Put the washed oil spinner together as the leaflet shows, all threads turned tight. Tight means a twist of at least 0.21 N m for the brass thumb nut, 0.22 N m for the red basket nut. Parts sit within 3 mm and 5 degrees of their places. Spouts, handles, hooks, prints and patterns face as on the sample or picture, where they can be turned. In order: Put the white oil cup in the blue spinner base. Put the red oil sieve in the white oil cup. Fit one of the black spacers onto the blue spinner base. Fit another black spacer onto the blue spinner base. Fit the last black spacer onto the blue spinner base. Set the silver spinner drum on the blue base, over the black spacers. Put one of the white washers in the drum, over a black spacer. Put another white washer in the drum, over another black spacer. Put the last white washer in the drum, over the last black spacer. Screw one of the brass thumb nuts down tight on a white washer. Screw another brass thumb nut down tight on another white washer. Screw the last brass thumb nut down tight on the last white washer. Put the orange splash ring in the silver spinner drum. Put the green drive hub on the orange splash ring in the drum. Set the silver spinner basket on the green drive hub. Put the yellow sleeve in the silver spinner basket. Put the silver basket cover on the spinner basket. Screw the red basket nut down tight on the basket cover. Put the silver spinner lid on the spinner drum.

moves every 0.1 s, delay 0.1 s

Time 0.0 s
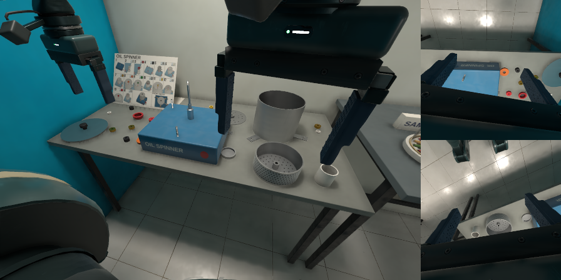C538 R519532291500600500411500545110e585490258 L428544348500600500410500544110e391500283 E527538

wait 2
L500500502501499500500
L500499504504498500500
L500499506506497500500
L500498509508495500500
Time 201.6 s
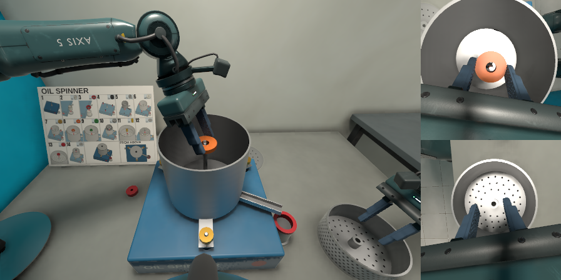C538 R593602296460591492479500598041e636540230 L497564323533594488469499405049e411514296 E498538

L500528500e499508502
L500528500
L500523500
L500518500
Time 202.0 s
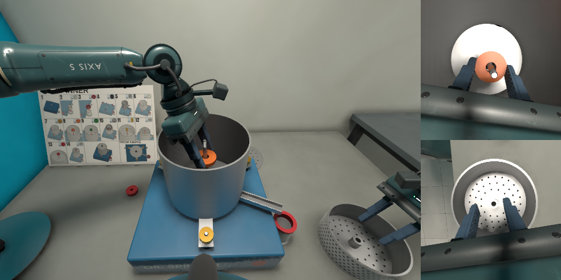C538 R593601296460591492479500598041e635540230 L497575323533594488469499405049e411518297 E498538

L500512500
L500508500
hold
hold
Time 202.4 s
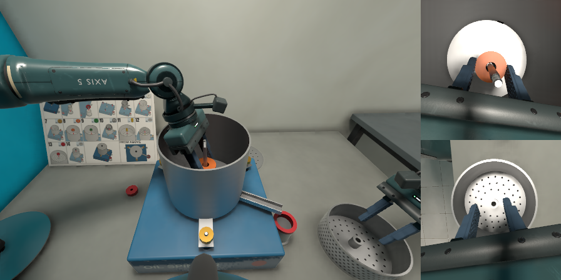C538 R593601296460591492479500598041e636540230 L497579323533594488469499405049e411520298 E498538

hold
L500500500
hold
L500502500
L500504500
L500506500
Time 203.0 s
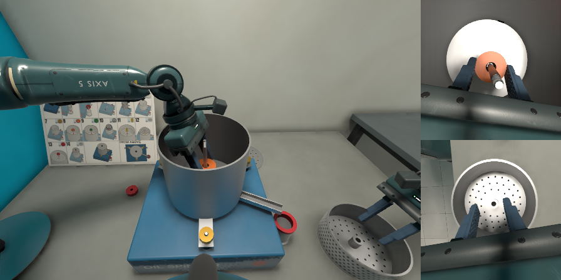C538 R593601296460591492479500598041e636540230 L497580323533594488469499405049e411520298 E498538

L500506500
L500505500
L500505500
L500505500
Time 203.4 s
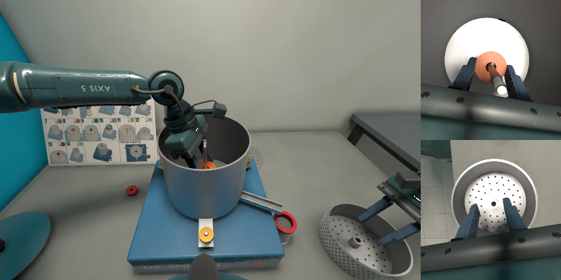C538 R593601296460591492479500598041e636540230 L497583323533594488469499405049e411521298 E498538

L500505500
L500505500
L500506500
L500506500
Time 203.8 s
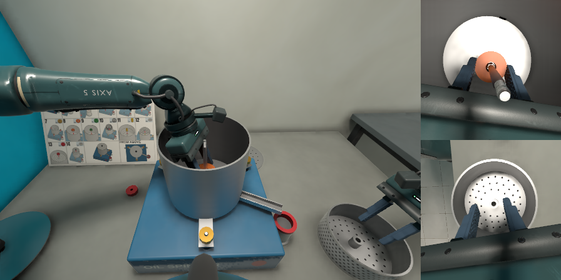C538 R593601296460591492479500598041e636540230 L497585323533594488469499405049e411522299 E498538

L500505500
L500505500
L500505500
L500506500
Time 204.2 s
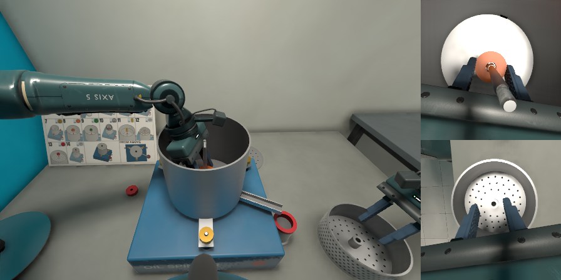C538 R593601296460591492479500598041e636540230 L497587323533593488469499405049e411523299 E498538

L500506500
L500504500
L500500500
hold
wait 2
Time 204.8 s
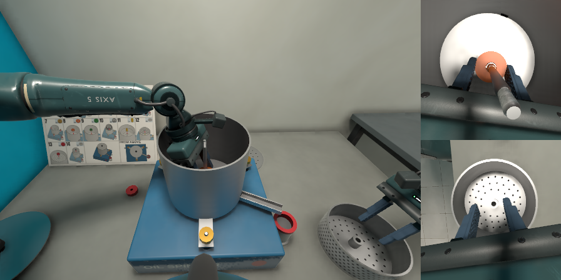C538 R593601296460591492479500598041e636540230 L497588323533593488469499405049e411524299 E498538

hold
hold
L500500500500500500515
hold
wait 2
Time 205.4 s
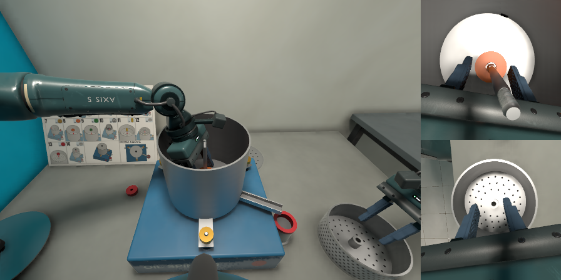C538 R593601296460591492479500598041e636540230 L497588323533594488469499405064e411524299 E498538

hold
L500495500
L500488500
L500475500
L499462500
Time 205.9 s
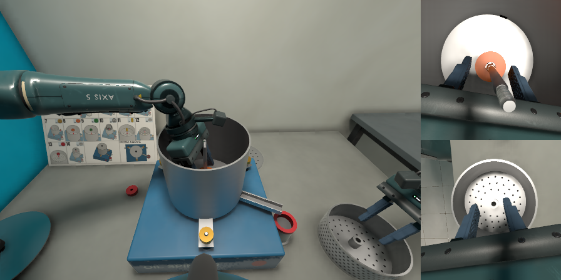C538 R593601296460591492479500598041e636540230 L497586322533593488469499405064e411523299 E498538

L500451500
L500445500
L501443500500496500500e504473491
L500443501500491500490e504471489
